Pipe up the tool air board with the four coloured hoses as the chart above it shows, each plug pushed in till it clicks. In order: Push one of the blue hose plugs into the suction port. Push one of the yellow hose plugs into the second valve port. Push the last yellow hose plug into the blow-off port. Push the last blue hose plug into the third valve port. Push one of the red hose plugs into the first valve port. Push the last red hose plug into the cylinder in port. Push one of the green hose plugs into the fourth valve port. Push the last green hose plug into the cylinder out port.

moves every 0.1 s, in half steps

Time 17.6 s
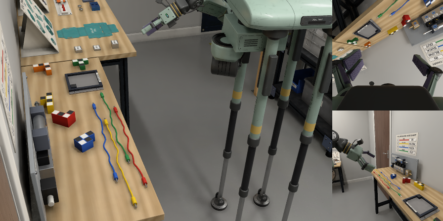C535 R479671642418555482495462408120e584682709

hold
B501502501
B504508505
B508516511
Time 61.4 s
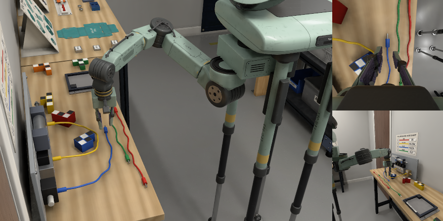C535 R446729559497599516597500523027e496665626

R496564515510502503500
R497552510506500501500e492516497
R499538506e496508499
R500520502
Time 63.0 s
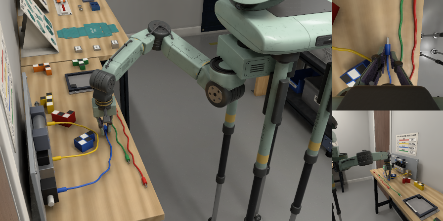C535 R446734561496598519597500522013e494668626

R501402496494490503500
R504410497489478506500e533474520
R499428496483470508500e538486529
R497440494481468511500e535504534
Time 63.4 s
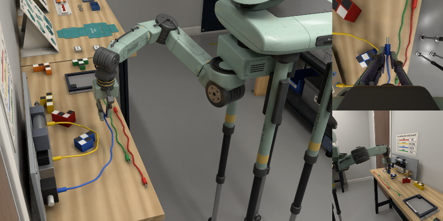C535 R446717560488599509592507538013e500662629

R494450489479468511500e526518531
R492456485481466511500
R487462478481466511500
R482466474479466511500
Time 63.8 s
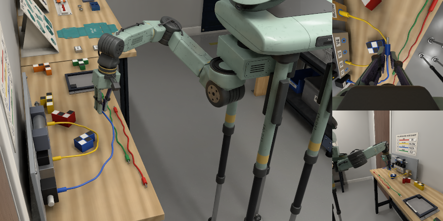C535 R444708556481598492580521556013e504666635

R478474469479466511500
R475480465479466511500
R475486461481466511500e486538502
R473492461481466511500e486540502
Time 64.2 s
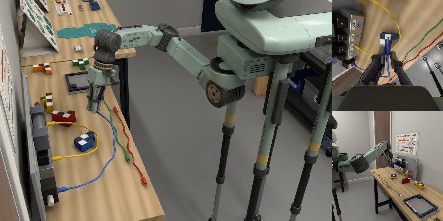C535 R439704549478594473562535570013e502674636

R473498461481468511500
R471502462479468511500
R471502462480466513500
R471502462480466513500
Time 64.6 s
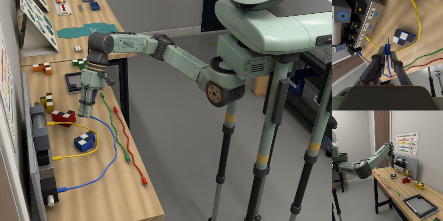C535 R434704542479588457544547576013e498684634

R472502459479466511500
R470504460479468511500
R470510460479466511500e474548475
R471516464482466513500
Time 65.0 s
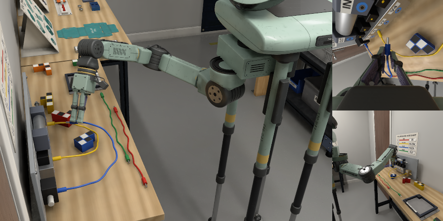C535 R427706532487578439518562576013e492695630

R474528469482466513500
R476538475479468511500
R482546484479468511500
R485552492479466511500
